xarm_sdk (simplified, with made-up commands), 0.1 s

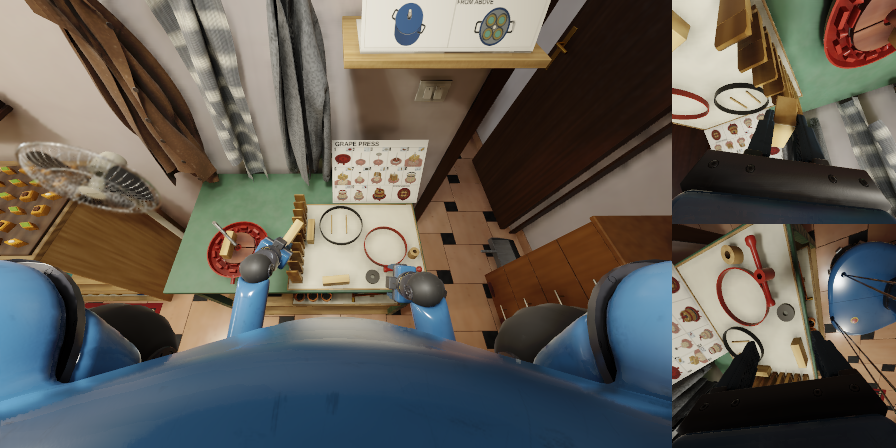R 286 -178 233, 34 6 -94, -94 7 -33, 74. L 412 179 230, 64 -7 -77, 45 84 29, 29. Base. Head 0 61. Camera 97 1 936, 49 0 -87, 0 -100 0
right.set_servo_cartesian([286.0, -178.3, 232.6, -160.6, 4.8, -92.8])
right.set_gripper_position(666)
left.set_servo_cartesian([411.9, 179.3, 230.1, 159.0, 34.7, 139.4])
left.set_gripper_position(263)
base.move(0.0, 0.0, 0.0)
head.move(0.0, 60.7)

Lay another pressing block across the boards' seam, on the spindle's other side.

right.set_servo_cartesian([285.6, -178.7, 232.7, -160.6, 4.8, -92.8])
left.set_servo_cartesian([411.5, 178.7, 230.7, 158.8, 34.8, 139.2])
left.set_gripper_position(154)
base.move(0.1, 47.5, 0.0)
